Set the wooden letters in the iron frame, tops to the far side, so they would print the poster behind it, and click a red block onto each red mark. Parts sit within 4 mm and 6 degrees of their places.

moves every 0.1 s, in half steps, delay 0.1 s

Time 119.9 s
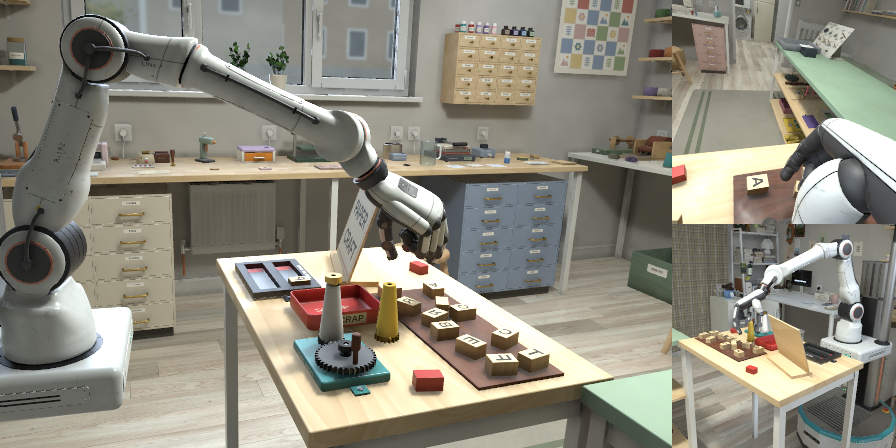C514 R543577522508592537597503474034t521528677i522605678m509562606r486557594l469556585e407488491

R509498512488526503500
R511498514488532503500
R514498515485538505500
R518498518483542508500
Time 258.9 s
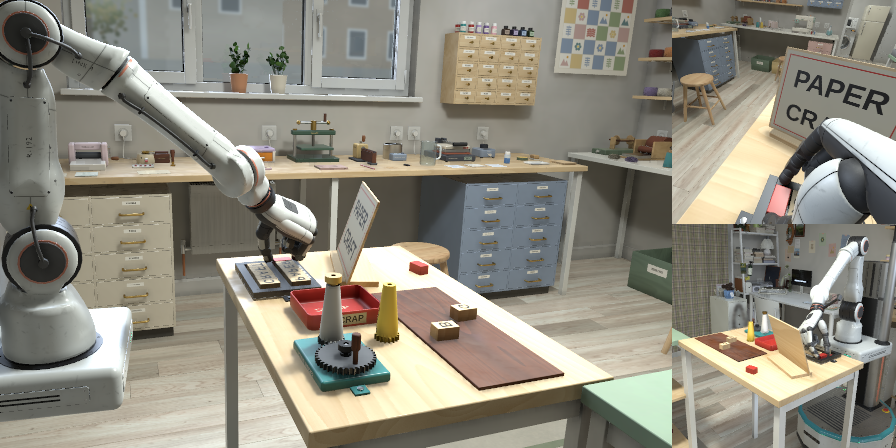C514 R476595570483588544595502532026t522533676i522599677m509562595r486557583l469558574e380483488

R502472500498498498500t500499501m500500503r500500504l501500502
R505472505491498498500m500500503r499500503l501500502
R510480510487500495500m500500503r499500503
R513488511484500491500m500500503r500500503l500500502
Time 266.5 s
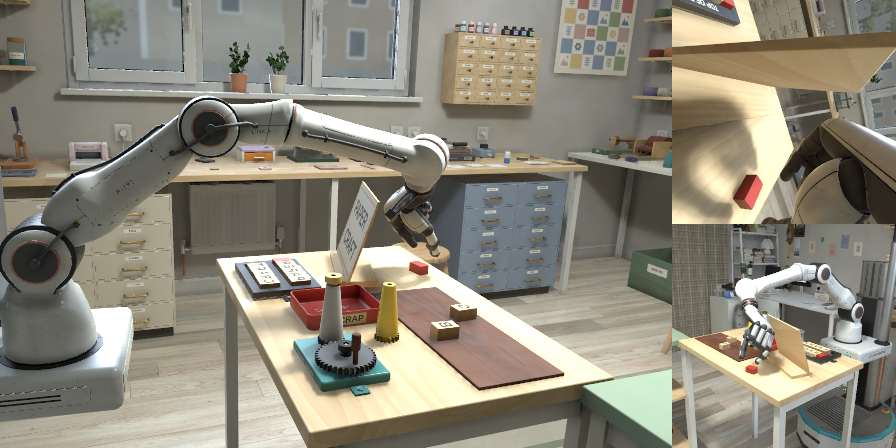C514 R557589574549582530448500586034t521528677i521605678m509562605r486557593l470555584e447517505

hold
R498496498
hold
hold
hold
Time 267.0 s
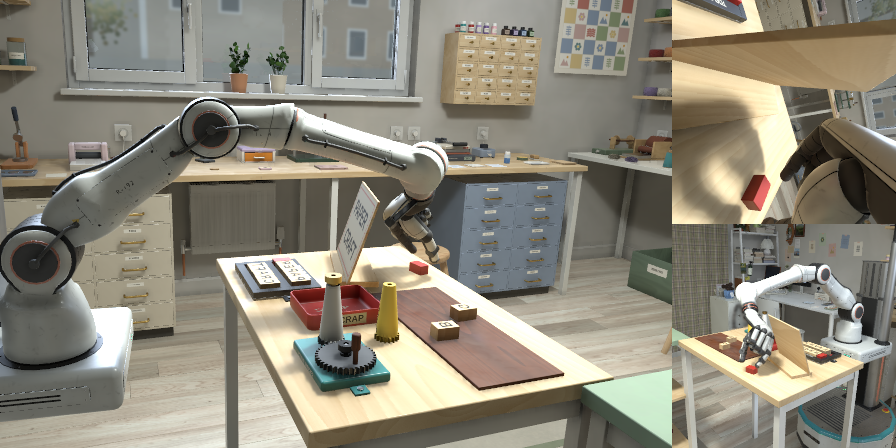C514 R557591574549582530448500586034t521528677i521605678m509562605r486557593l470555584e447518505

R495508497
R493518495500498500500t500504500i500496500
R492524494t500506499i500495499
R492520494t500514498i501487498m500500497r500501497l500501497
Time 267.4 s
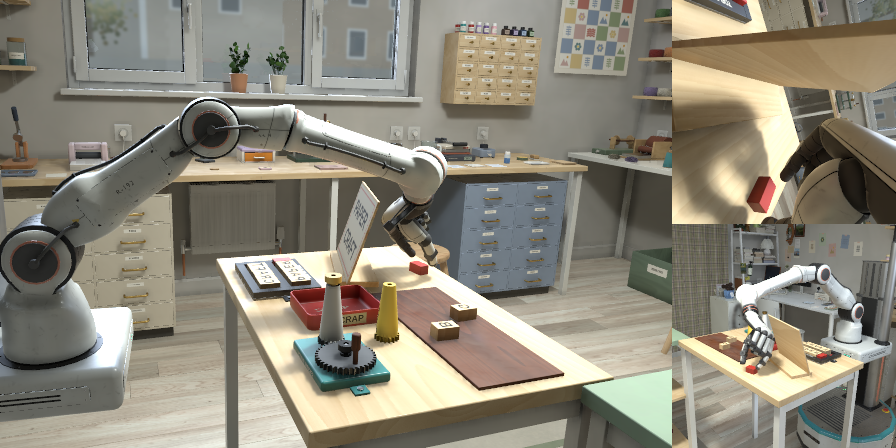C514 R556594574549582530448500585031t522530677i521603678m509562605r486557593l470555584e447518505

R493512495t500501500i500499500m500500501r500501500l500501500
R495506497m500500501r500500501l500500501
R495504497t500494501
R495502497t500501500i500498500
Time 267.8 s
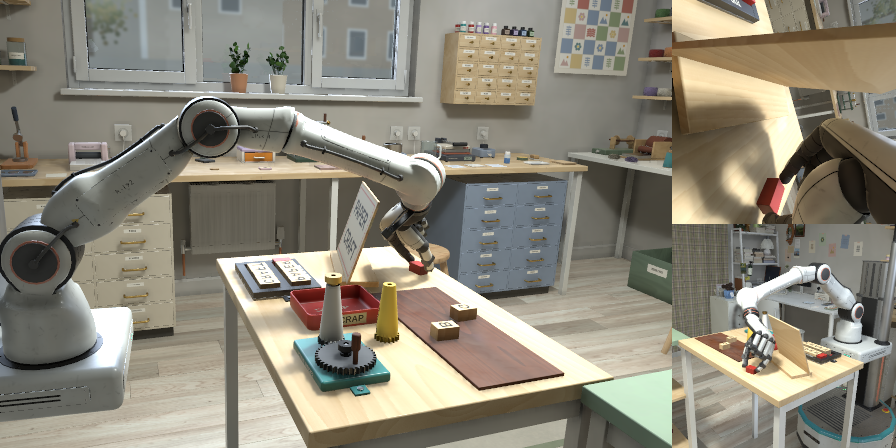C514 R555597573549582530448500585026t521534677i522600678m509562605r486557593l470556584e447517505

R497500497t500505500i500495500
R500498498t500506500
R500498500t500505500i500495500
Rt500501500i500499500
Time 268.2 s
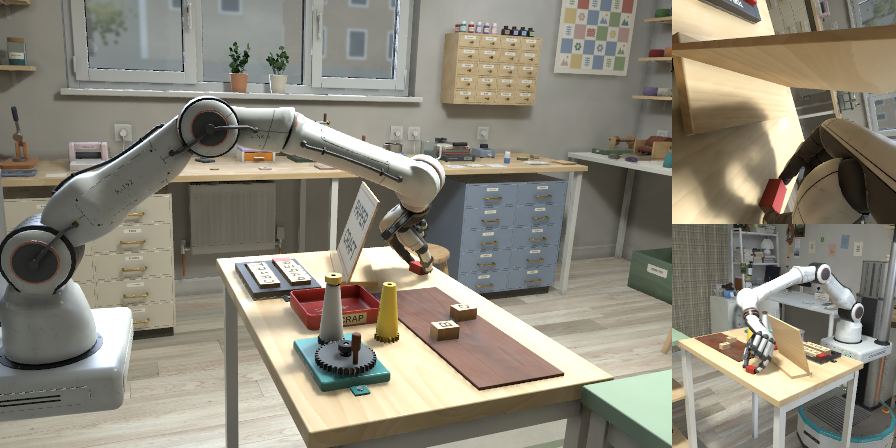C514 R555597573549582530448500585021t521537677i522597678m509562605r486557594l470555585e447517505

Rt501510497i501489497m500500498r500501498l501500498
Rt502520494i503480494m500499495r500500496l501501496
R500496498t502527492i503474492r500500496
R506480490500506502500m500500495r500500496l501501496
R513458483499512504500m500500495r500500496l501501497
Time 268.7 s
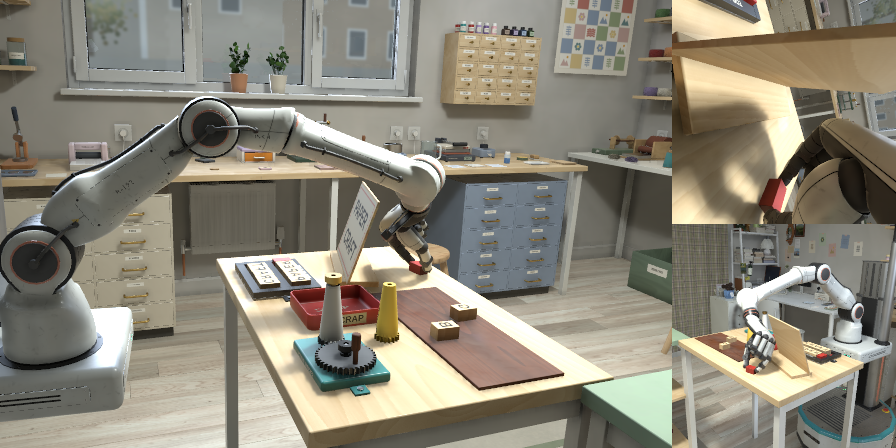C514 R555597573549582530448500585018t522539676i522595678m509561601r486557590l470556581e447517505

R514430480495522507500i504475492r500500496l501501497
R511410483494530508500m500500496r500501496l500501497
R498396492491536506500m500500496r500501496l500500497
R487392497489538507500m500500496r500501496l500501497
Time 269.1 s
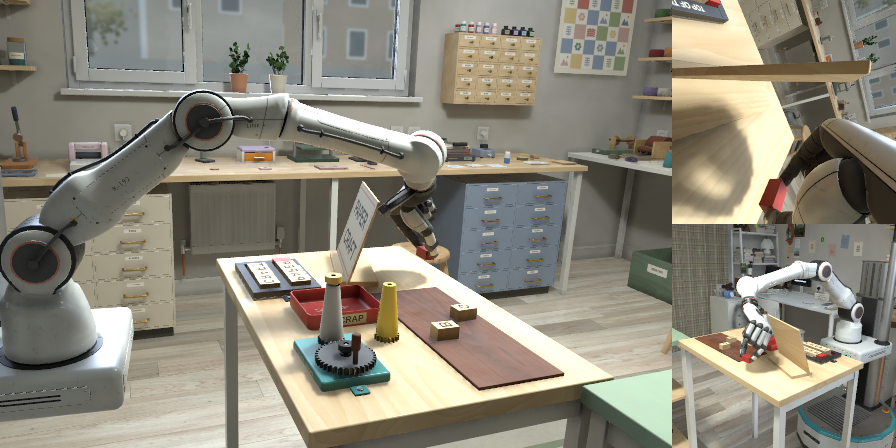C514 R558584569548585520461500592018t522539676i521595677m509561596r486557586l470558577e444513504

R472390502487538505500m500501496r499501496l500501497
R460396505488538503500
R448402507488538501500m500502498r499502498l500501498
R440408505489538498500
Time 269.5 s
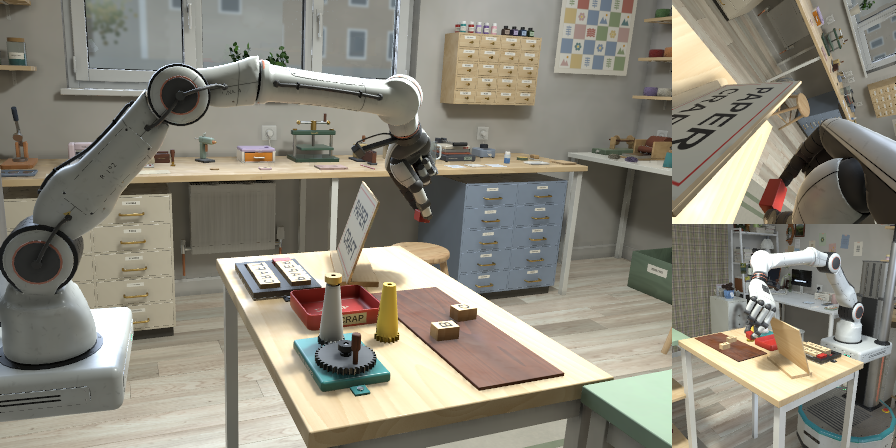C514 R553562568547588499489507599018t522539676i521595677m510562590r486558581l469559573e432503505

R434418507491538496500
R426428506491538496500m500501499r500502499
R421444505491538498500
R415456505493538497500
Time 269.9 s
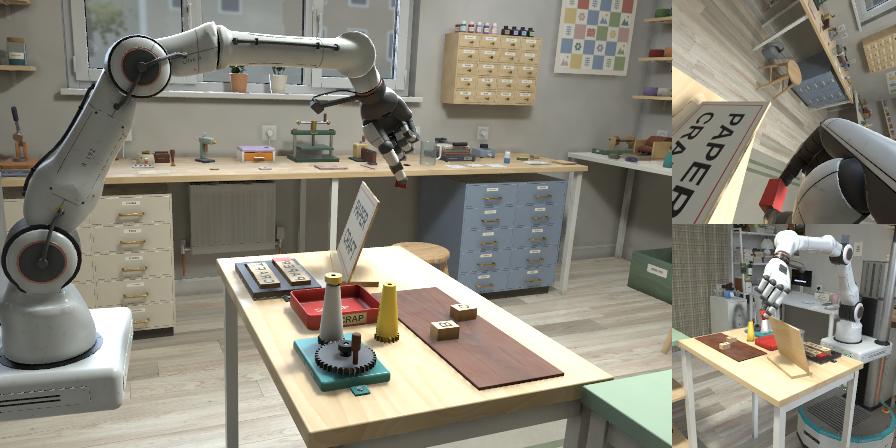C514 R539544569546587480518513597019t521539676i521595677m510564589r486560580l469559572e415492505

R413472503495536497500
R411488504497536497500
R410506502497536497500
R412520501497534497500
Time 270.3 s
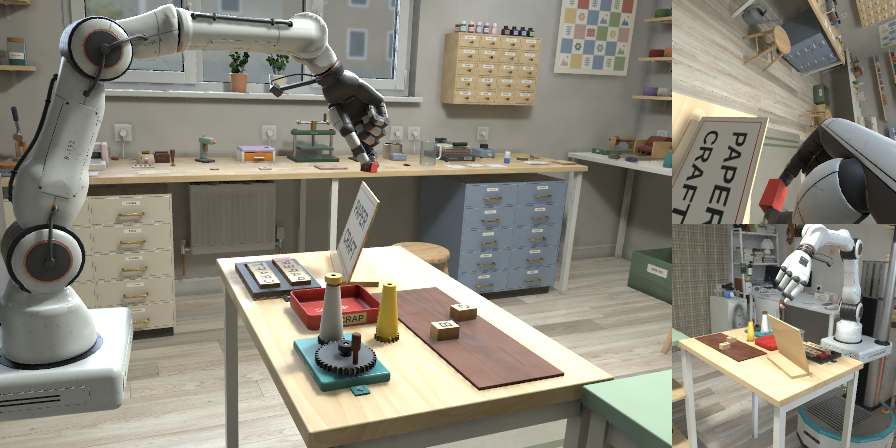C514 R520538569540585465545515588019t521539676i521595677m510564589r486561579l469559572e399486502

R412534501497532497500
R412548499497534495500
R411558497499534494500
R413566497499532494500
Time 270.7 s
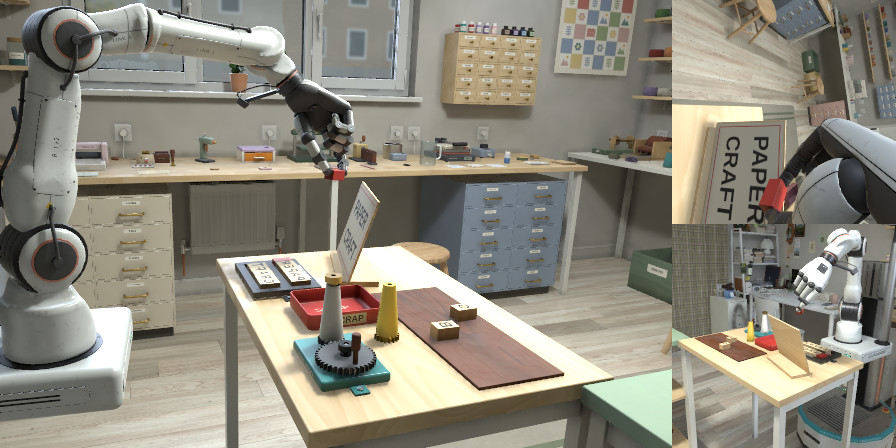C514 R501545569534583455566513574019t521539676i521595677m510564589r486561579l469559572e389484498

R415572495501530494500
R419576494502530491500
R420576491502528489500
R420580491504526489500
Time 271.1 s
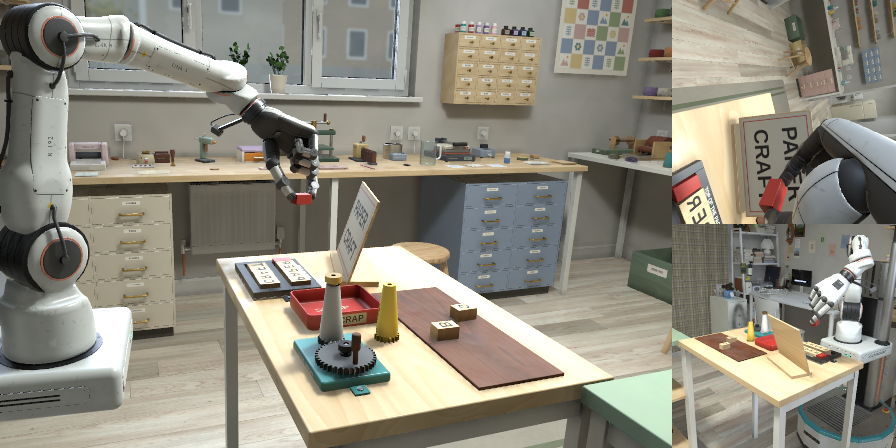C514 R483559569529582450581506558019t521539676i521595677m510564589r486561579l469559572e383483494

R424580490503526487500
R426582488505524487500
R436578488506520488500
R448570487504516489500
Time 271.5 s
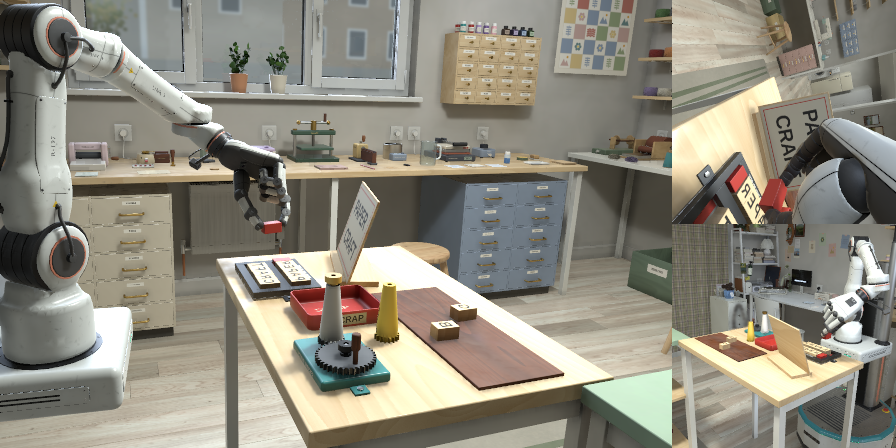C514 R467576567529581448591495542019t521539676i521595677m510564589r486561579l469559572e382483496

R469556491503510493500
R487536495
R497518497
hold
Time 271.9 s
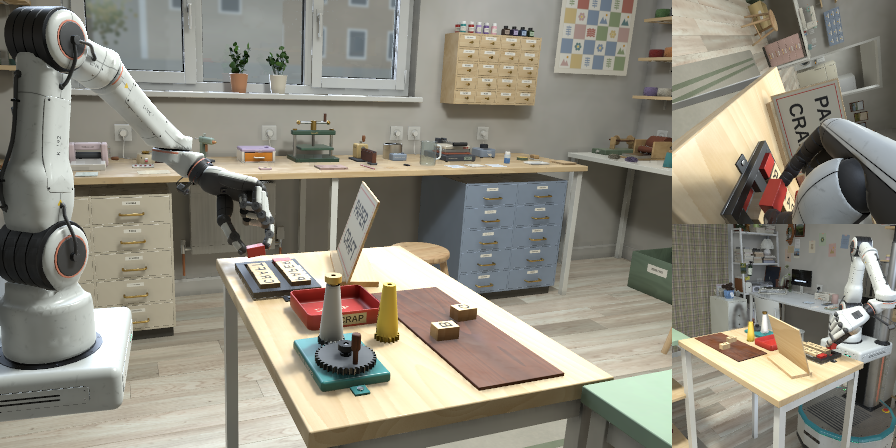C514 R459588566530580448593488535019t521539676i521595677m510564589r486561579l469559572e383484500

hold
hold
R502500498503502503500
R503502495505504505500
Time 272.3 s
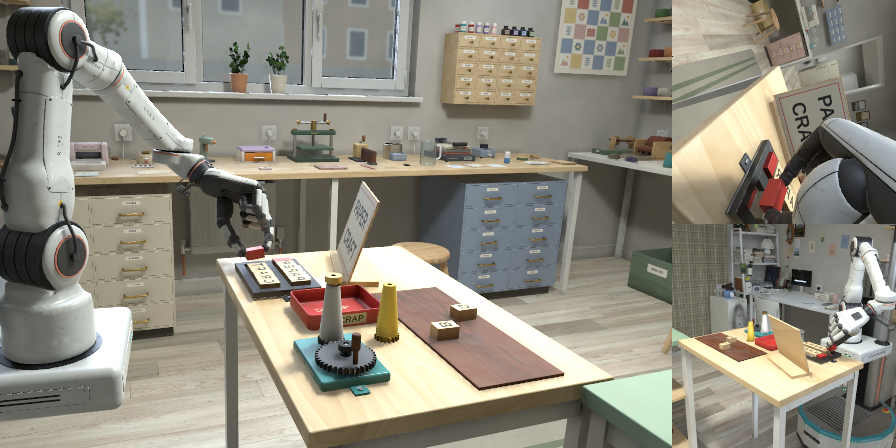C514 R459589566529580448593489535019t521539676i521595677m510564589r486561579l469559572e383484501

R503504495505504505500
R501506496505500503500
R500506498502500502500
R499508496t501526492
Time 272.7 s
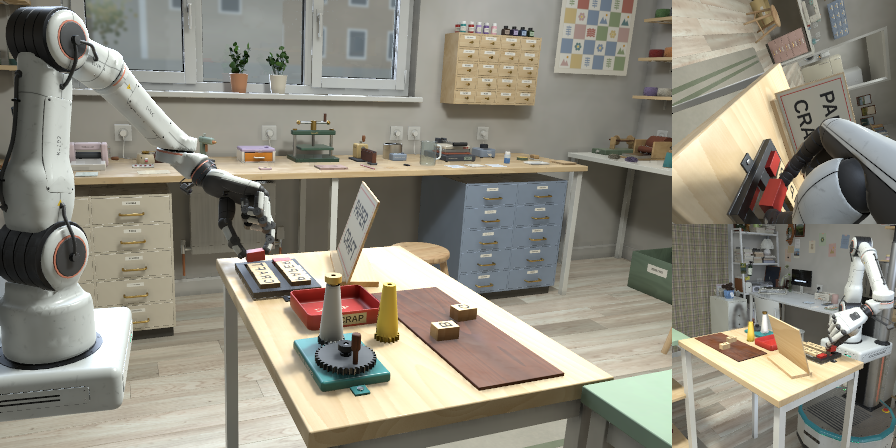C514 R460590566526583450594491533019t521539676i521595677m510564589r486561579l469559572e383484500

R500508498
R500508498
R500508498
R497508497
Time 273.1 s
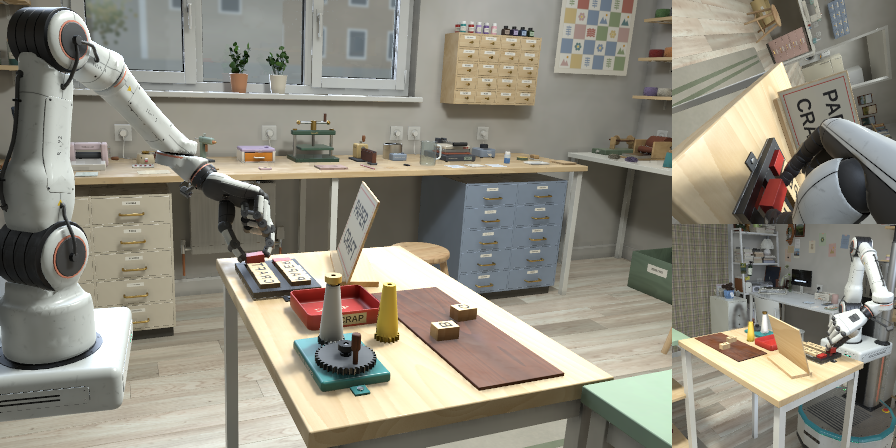C514 R459592566525583450594491532019t521539676i521595677m510564589r486561579l469559572e383484501

R495504497
R498500498499500504500
R502500500498500511500
R504502499497500513500
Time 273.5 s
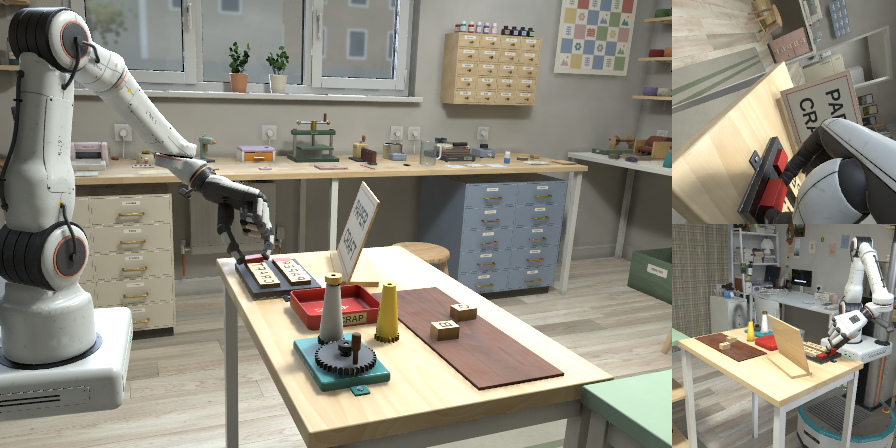C514 R459594565524583450594492532019t521539676i521595677m510564589r486561579l469559572e384484501

R506502499497500513500
R506502499498500509500
hold
hold
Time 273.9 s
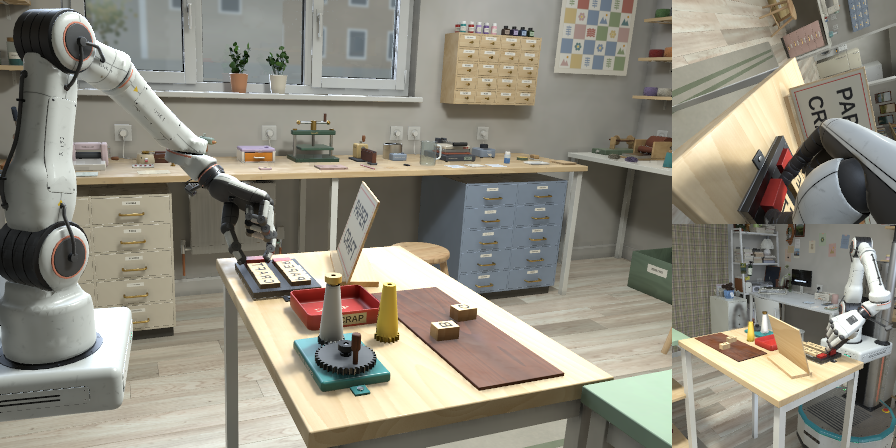C514 R460595566517584448595501533019t521539676i521595677m510564589r486561579l469559572e385484503

hold
hold
R500500498t501516496i502484496
R500502498t500503500i500497500
Rt500499500i500501500
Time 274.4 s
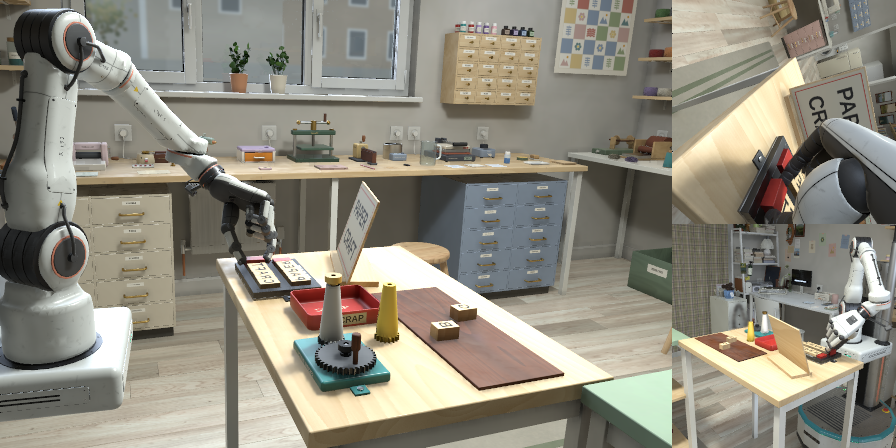C514 R460595566517584448595501533020t521539676i521595677m510564589r486561579l469559572e385484503

R500498498t500499500i500501500
Rt500499500i500502500
R500496498t500498500i500502500
Rt500498500i500502500
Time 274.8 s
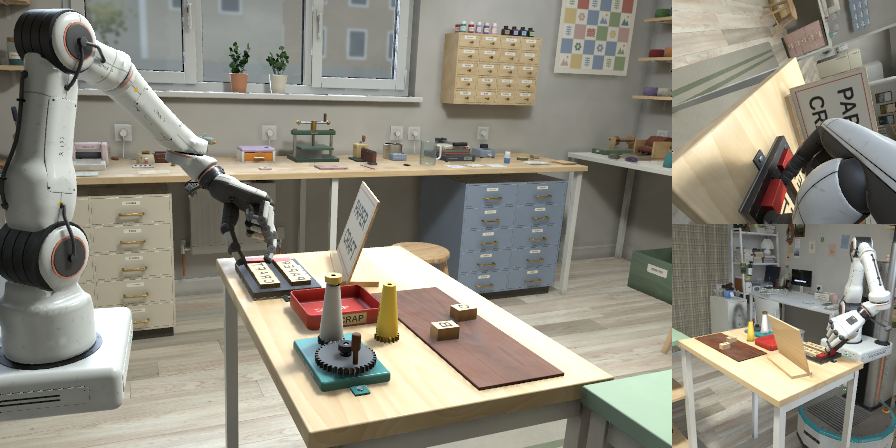C514 R460595566517584448595501533023t520536676i521598678m510564589r486561579l469559572e385484503

Rt500497500m500499504r500499502l500499502
R500498498498500500500t501497500m500499508r500495505l501496504
Ri501501500m499499508r500499507l500498506
Rm499500509r500499505l501499504
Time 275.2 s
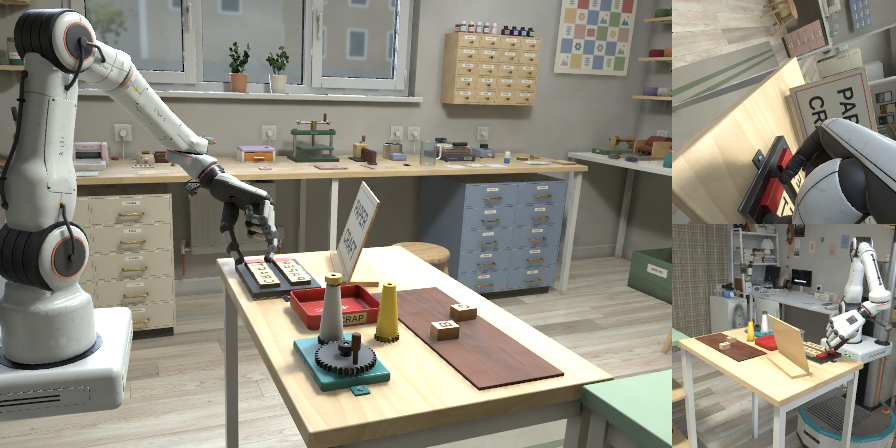C514 R460595566517583447595501533027t521533676i521599678m509563595r486558583l469557575e385484503

R500496498i500501500m499502505r500500503l500501505
R499484496502500500500m500500503r500501505l501499506
R497472495504500501500m500500503r500501505l501499506
R487470489520500508500r500500503
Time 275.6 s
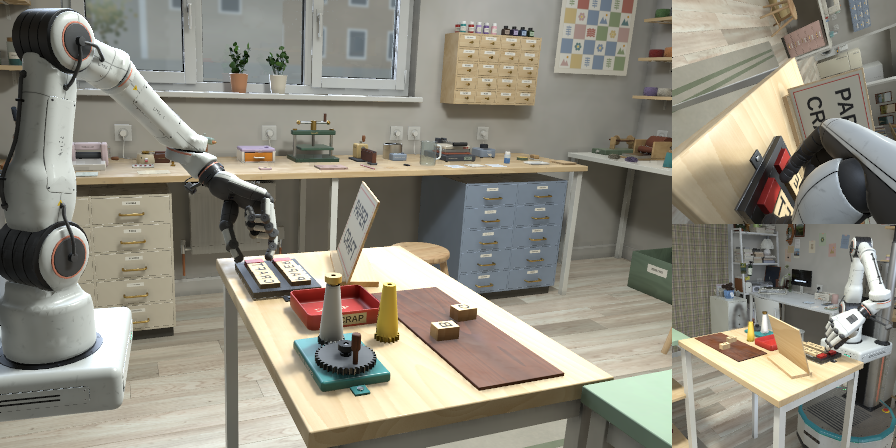C514 R459593565517584448594501533028t521533676i521601678m509563601r486559589l469556582e385484502

R477474479538500512500m500500503r500499502
R471484472546500514500r500499502
R472496474546500514500m500499502
R480506484533500511500r500499501
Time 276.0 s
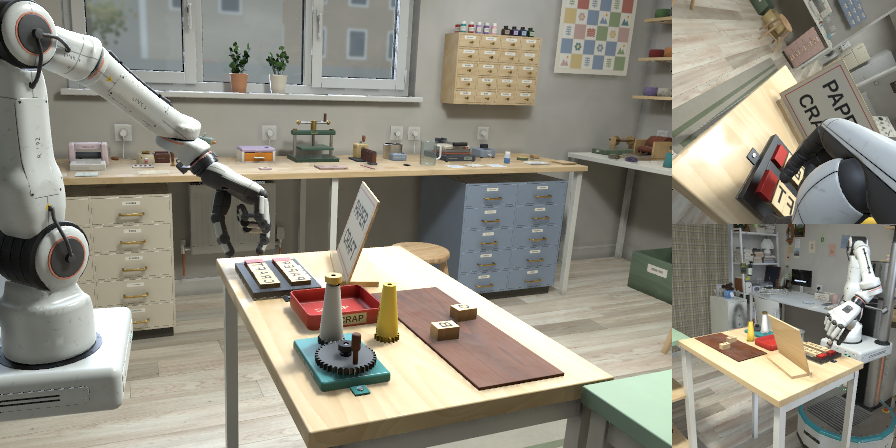C514 R454589563510596472594500533028t521533676i521601678m509563604r486558593l470556585e377483484

R488512490518500506500
R495508495507500503500
hold
R502498498
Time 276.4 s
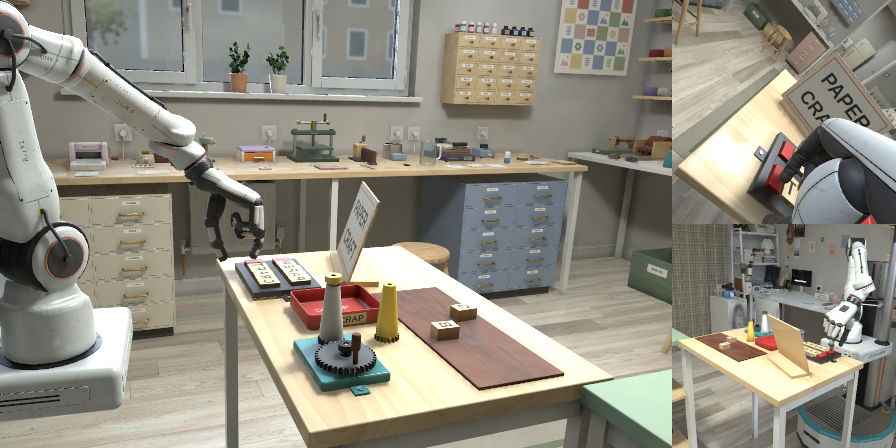C514 R451591562506599485594500533028t521533676i521601678m509562605r486557593l470556585e371484475

R502500500
hold
R500504500
R502508500
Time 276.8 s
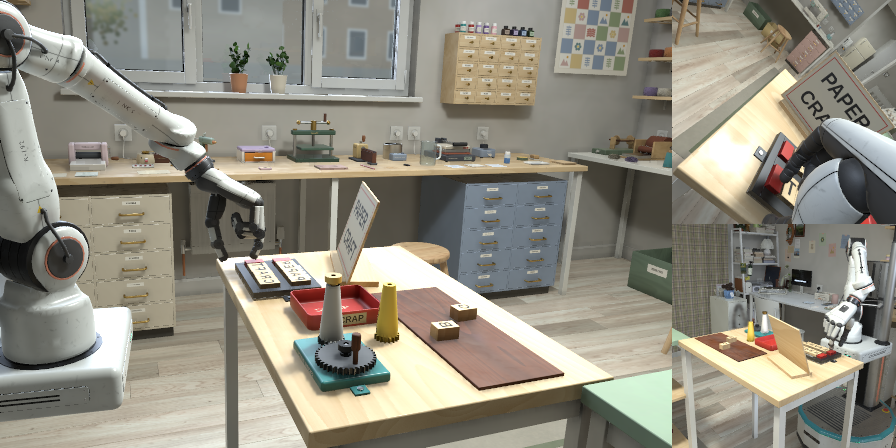C514 R452591562506599484594500533028t521533676i521601678m509562605r486557593l470556585e371484475

R502510500
R502512498498500500500
R500516498
R500520498
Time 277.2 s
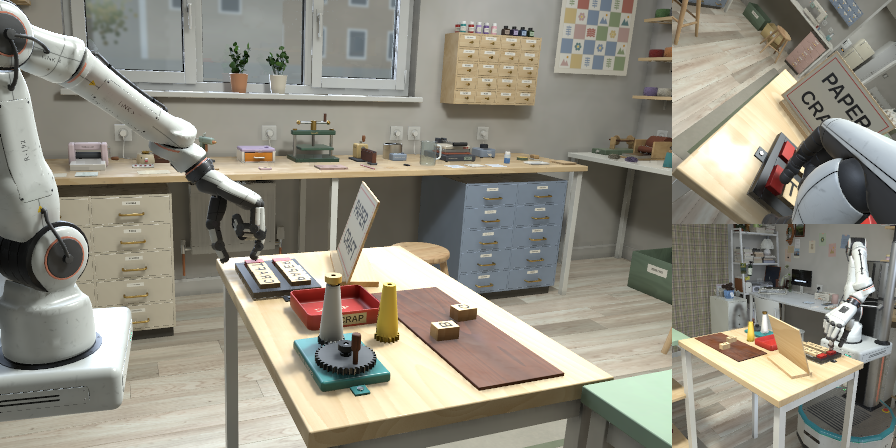C514 R452592562507598484594499533027t521533676i521599677m509562605r486557593l470556585e372484476

R499524496i500502501
R497528495i501503501
R497532495i501504502m500500501
R497534495i501505502
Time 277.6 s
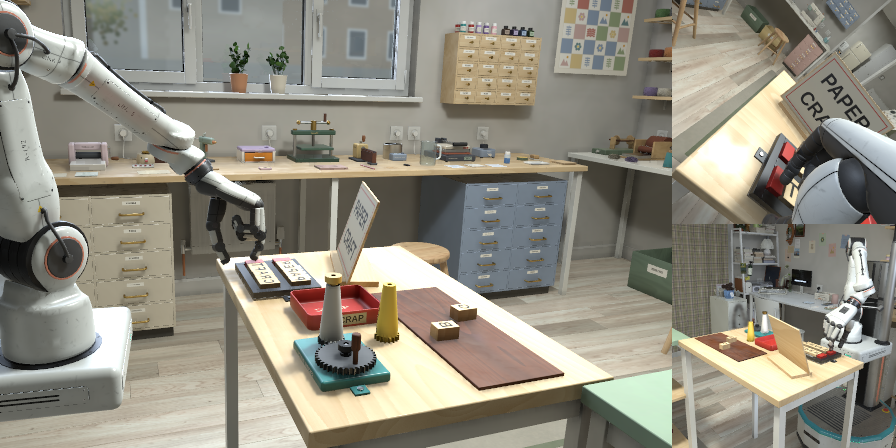C514 R452593562509598485594497533026t521532676i521598677m509562605r486557593l470556585e372484476

R497538495
R497544495i501507503
R502500502500500500500i501508503
Ri501510503
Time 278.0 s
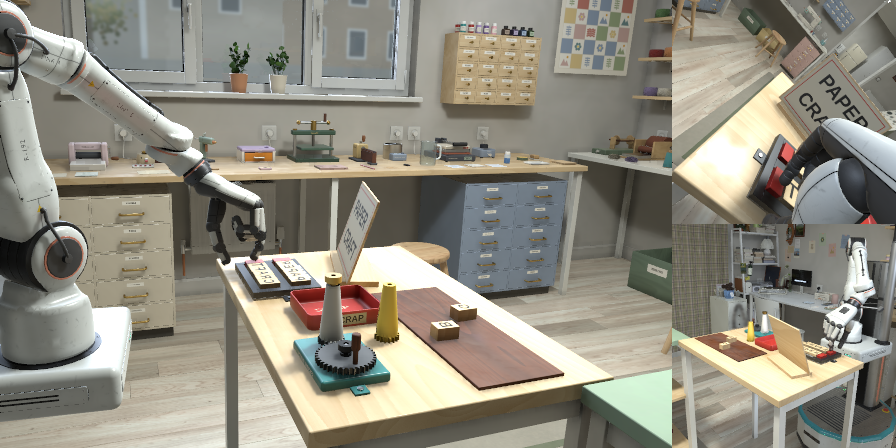C514 R453593562511598486594494533025t521532676i521596677m509561605r486557593l470556585e372484476

R502504502i501505501
Ri500498499
Ri500498499
Ri499497499
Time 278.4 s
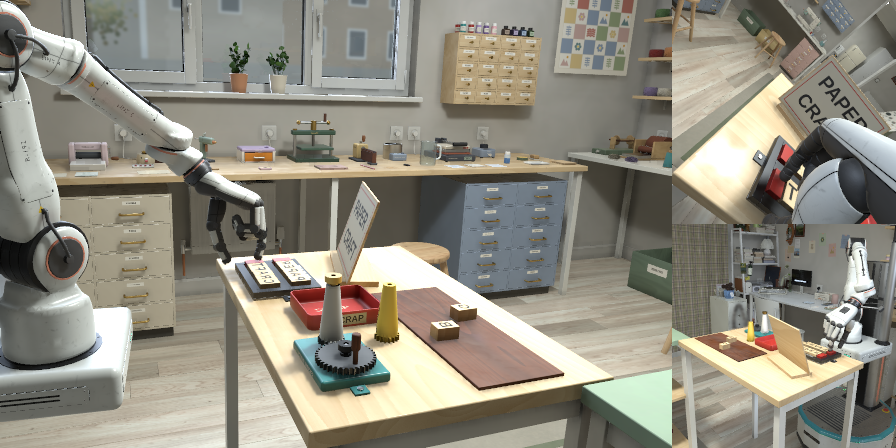C514 R453593563511598486594494533029t521532676i522604679m509562606r486557593l470556585e372484475

Ri499496499
R499494496
R499482496i500495499
R500472498i500498500
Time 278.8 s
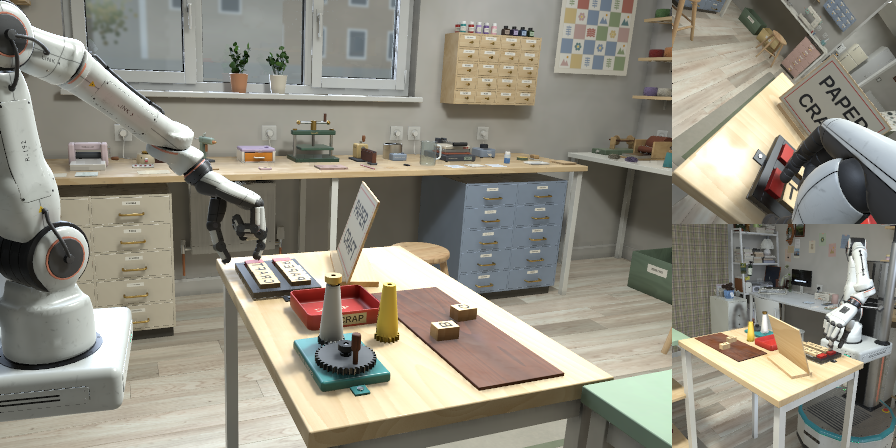C514 R453592563510598485594495533028t521532676i521601678m509562606r486557593l470556585e372484475

R500472500i500500501
R500480500i500501500
hold
hold
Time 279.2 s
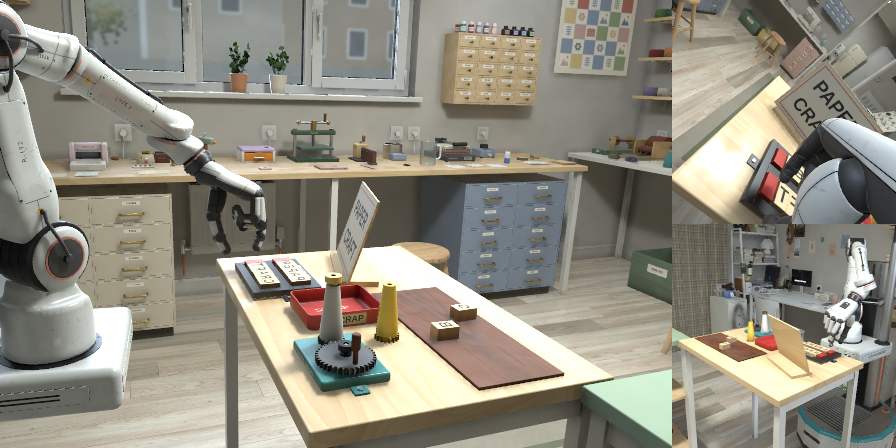C514 R453587563510598486594495533028t521532676i521601678m509562606r486557593l470556585e371484473

hold
R500500498
hold
R500494498
R500476498
R495456495t500494500i500505500
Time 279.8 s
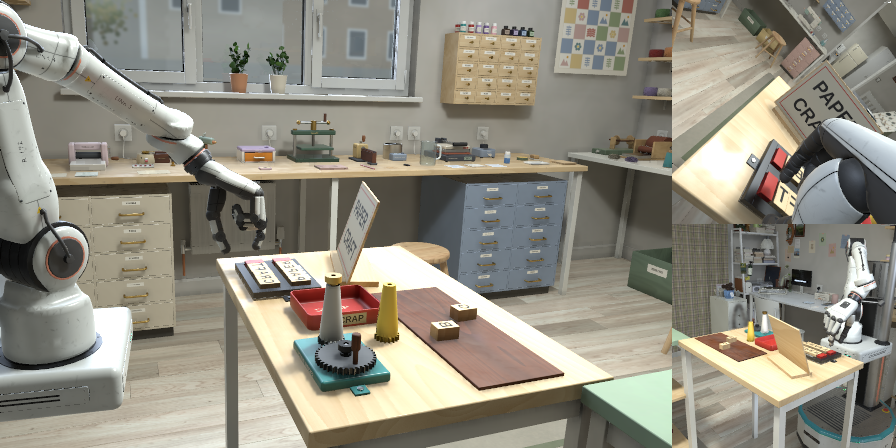C514 R453586563510598485594495533028t521532676i521601678m509562606r486557593l470556585e371484473

R482434484t500489500i500511500
R467422471498500500500t500484500i500515500
R453420457t500483500i500517500
R445422449t500484500i500515500
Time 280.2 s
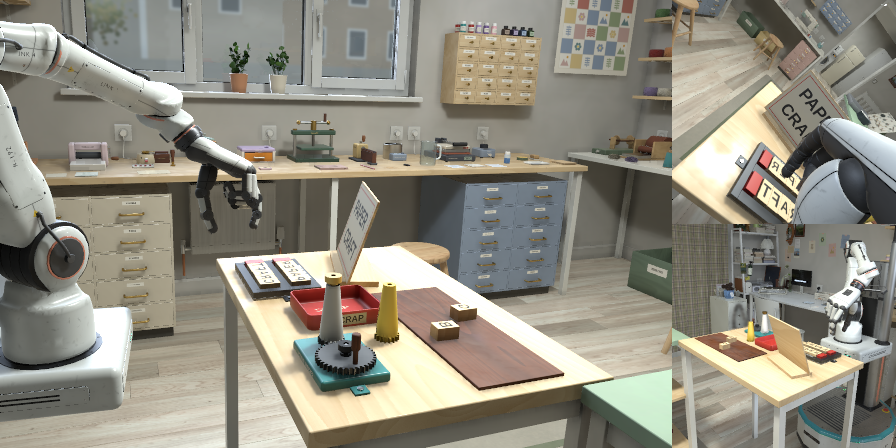C514 R448572558511598485594495533048t521519676i521614678m509562606r486557593l470556585e367487464

R443428447
R448436452
R463452463498500502500
R478470476
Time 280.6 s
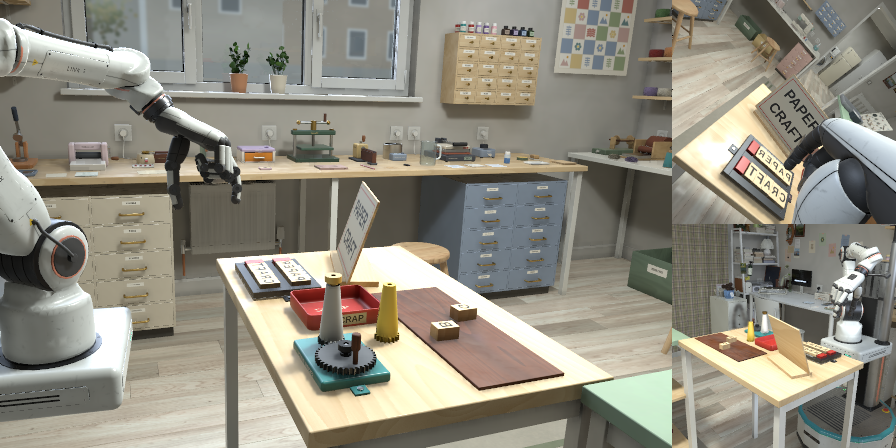C514 R436557548511598486594494533066t521506676i521626678m509562606r486557593l470556585e363495447

R491488488
hold
R500500500498500502500
R500500500
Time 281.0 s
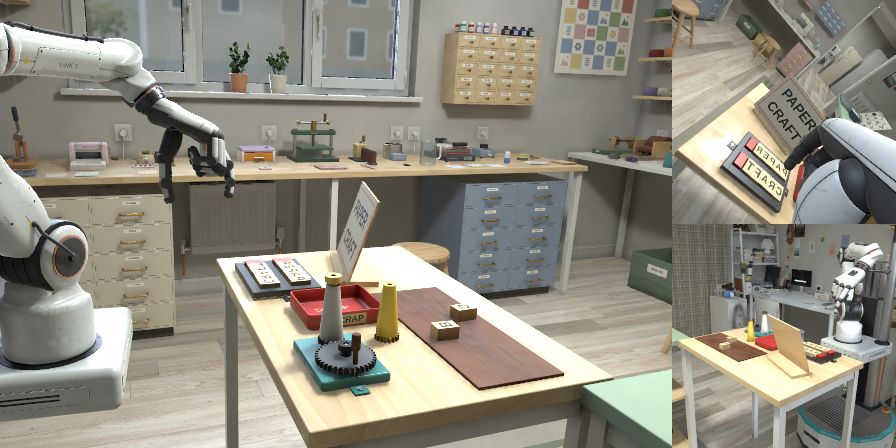C514 R434555546510598486594495533067t521506676i521626678m509562606r486557593l470556585e362497443

hold
hold
hold
R502500500
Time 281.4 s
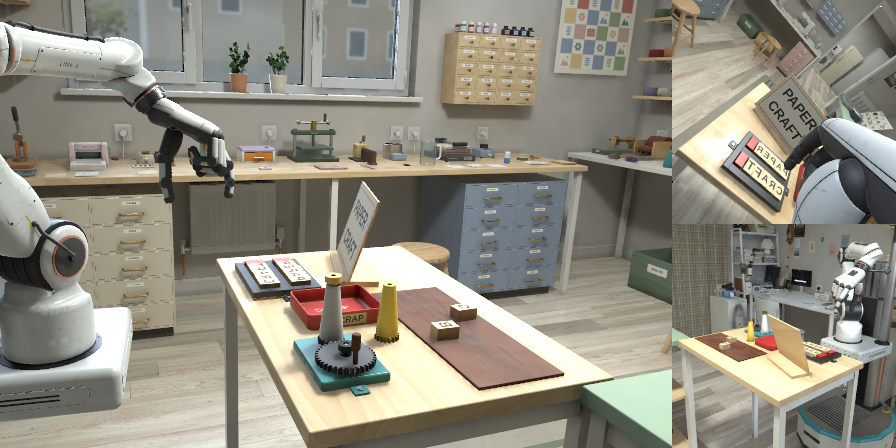C514 R434555546510598485594496533067t521506676i521626678m509562606r486557593l470556585e362497443

hold
hold
hold
hold
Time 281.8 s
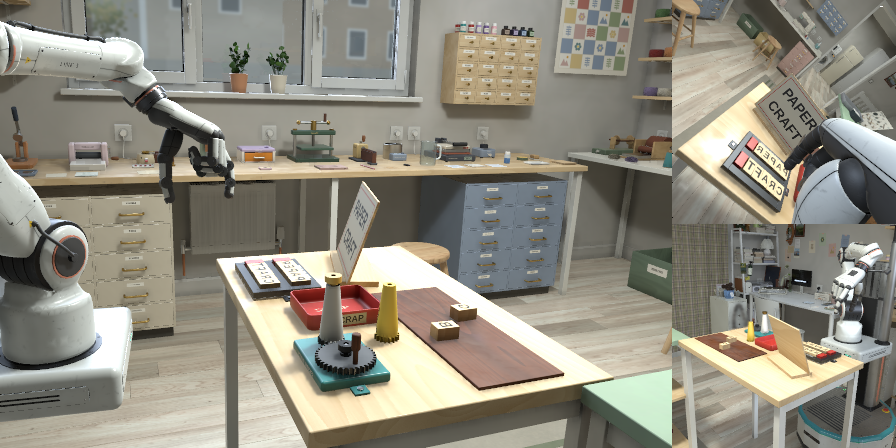C514 R434555546510598485594496533067t521506676i521626678m509562606r486557593l470556585e362497443

done
